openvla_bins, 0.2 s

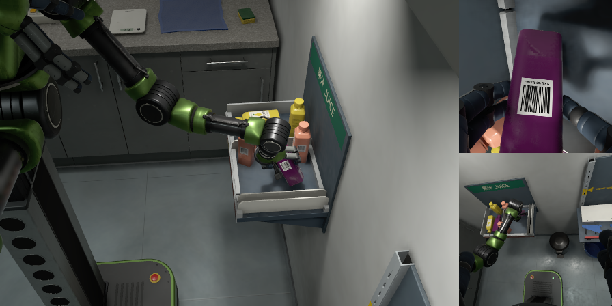R -233 -165 686, 61 33 72, 20 82 -54, 126, tips 0 -75 146, 12 74 147, -12 74 147. L 180 30 1445, 51 23 83, -84 37 41, 44, tips 0 30 144, 12 -31 146, -12 -31 146. Base. Camera 2090, 0 -69 -73

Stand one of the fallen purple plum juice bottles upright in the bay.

128 128 128 128 128 128 255 128 128 128 128 128 128 128 128 128 128 126 128 147 136 149 60 128 128 128 128 128 128 128 128 128 128 128 128
